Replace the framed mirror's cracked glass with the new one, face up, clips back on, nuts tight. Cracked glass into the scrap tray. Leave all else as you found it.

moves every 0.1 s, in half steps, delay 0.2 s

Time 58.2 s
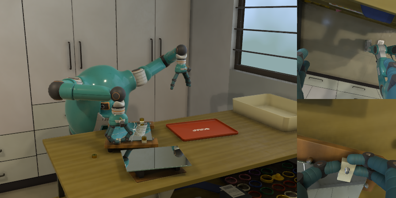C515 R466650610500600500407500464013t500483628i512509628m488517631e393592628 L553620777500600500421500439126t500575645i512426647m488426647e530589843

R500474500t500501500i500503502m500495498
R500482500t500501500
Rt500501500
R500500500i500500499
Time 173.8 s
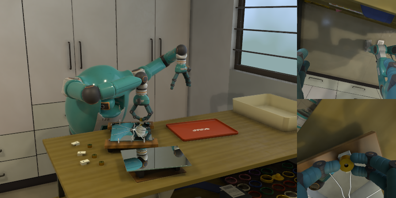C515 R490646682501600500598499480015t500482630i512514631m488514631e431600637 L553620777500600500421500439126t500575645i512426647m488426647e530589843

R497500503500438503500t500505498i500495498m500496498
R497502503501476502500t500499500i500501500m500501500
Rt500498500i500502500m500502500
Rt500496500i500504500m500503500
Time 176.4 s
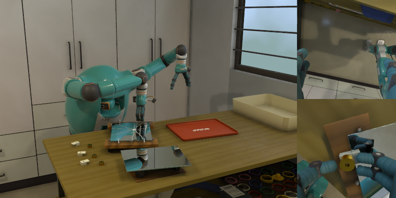C515 R490646682500600500476500403029t500477630i512523630m488523631e430596638 L553620777500600500421500439126t500575645i512426647m488426647e530589843

R502500499500612500500
R500500500499614498500e497482500
R500500500499612498500
R500500500502612499500
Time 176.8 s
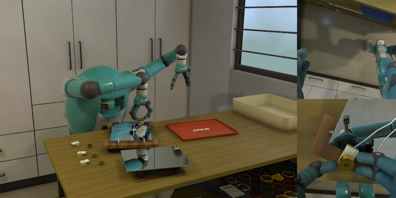C515 R490646682499600500412500453029t500477630i512523630m488523631e430594638 L553620777500600500421500439126t500575645i512426647m488426647e530589843

R500502500502612499500e496486501
R500500500500610500500
R500498500500612500500
R502498499502612499500e498482504
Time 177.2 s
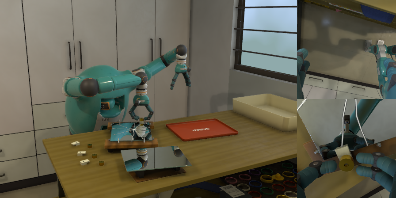C515 R490647682500600500405500533029t500477630i512523630m488523631e429590638 L553620777500600500421500439126t500575645i512426647m488426647e530589843

R500500500502612499500
R499500498500612500500t500504500i500496500m500496500
R500500500500612500500t500505500i500495500m500495500
R502500499502604499500m500495500e495478504
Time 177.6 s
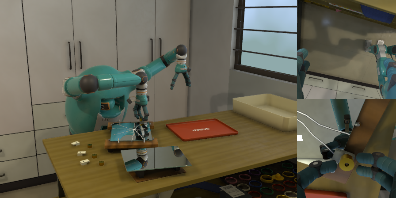C515 R490646682500600500461500592029t500477630i512523630m488523631e428587639 L553620777500600500421500439126t500575645i512426647m488426647e530589843

R500500500502564499500t500503500i500495500m500495500
R500500500500526500500t500498500i500495500m500495500
Ri500501500m500499500
Rt500503497i500498498m500497498
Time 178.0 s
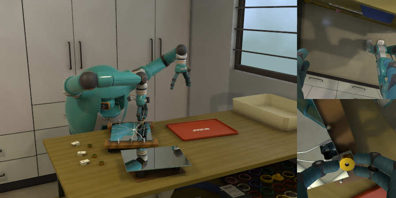C515 R490646682501600500528500596020t500481630i512518630m488518630e428583640 L553620777500600500421500439126t500575645i512426647m488426647e530588843

R500500500500492500500t500510494i500494496m500494496
R500500500500452500500t500509496i500493497m500494497
R500498500500412500500i500493498m500494498
R498498501500394500500t500508497i500492497m500493497
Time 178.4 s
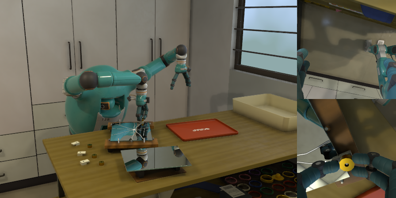C515 R490647682500600500529500596017t500482628i512516629m488515629e428583640 L553620777500600500421500439126t500575645i512426647m488426647e530588843

R498500501498388501500t500509496i500491496m500492496
R498500501498388501500t500510495i500490495m500491495
R500500500500388500500t500512494i500489495m500490495
R499500498500388500500i500488495m500489495
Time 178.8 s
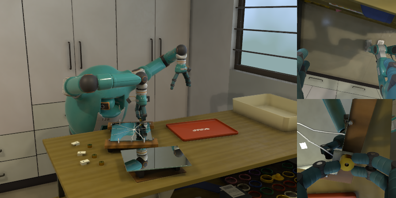C515 R490646682500600500458500591016t500482628i512516630m488514630e428587639 L553620777500600500421500439126t500575645i512426647m488426647e530588843

R499500498500388500500i500489495m500490495
R499502498498388501500t500511495e502510499
R499502498499388498500t500510495i500490495m500491495
R499502498499390498500t500509496
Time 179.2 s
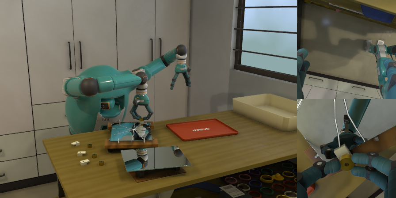C515 R490646682500600501405500530015t500482629i512516631m488514631e429591638 L553620778500600500421500439126t500575645i512426647m488426647e530588843

R499502498500390500500i500491496m500492496
R502502499498388501500
R502502499500388500500t500508496i500492496m500493496
R502502499500388500500
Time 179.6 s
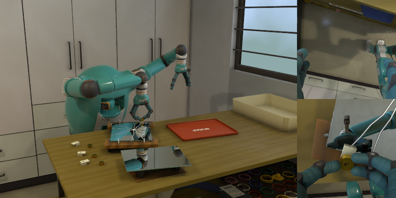C515 R490646682500600500413500451016t500482629i512515631m488514630e429594638 L553620778500600500421500439126t500575645i512426647m488426647e530589843

R502502499500388500500e503508500
R502502499500388500500
R500502500500390500500
R501502502500388500500
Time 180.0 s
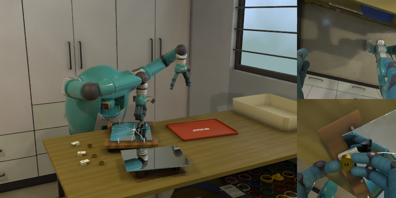C515 R490646682499600500478500403016t500482629i512516631m488514630e430596638 L553620777500600500421500439126t500575645i512426647m488426647e530589843

R501502502500386500500
R501502502500388500500
R501502502501388502500
R501502502501388502500e499508498
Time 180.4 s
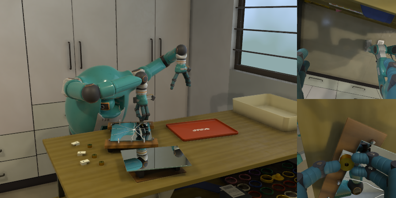C515 R490646682500600499556500417016t500482629i512516631m488514630e430599638 L553620777500600500421500439126t500575645i512426647m488426647e530589843

R501502502501388502500
R500502503500388500500
R500502503500396500500t500506498i500494497m500494497
R500502503500434500500t500502499i500498499m500498499
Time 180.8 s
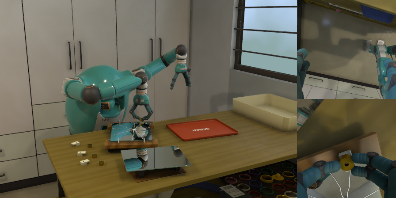C515 R490646681500600500599500486016t500482629i512516631m488514630e431601637 L553620777500600500421500439126t500575645i512426647m488426647e530589843

Rt500499500i500501500m500501500
Rt500498500i500502500m500502500
Rt500497500i500504500m500504500
Rt500496500i500505500m500505500
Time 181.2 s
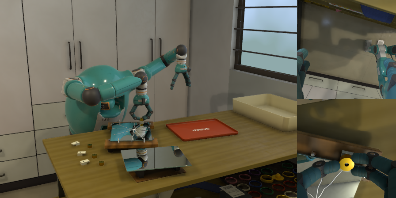C515 R490646681501600500594499534017t500481629i512516631m488514630e431602637 L553620777500600500421500439126t500575645i512426647m488426647e530589843

Rt500495500i500505500m500507500
Rt500497500
Rt500499500m500503500
hold
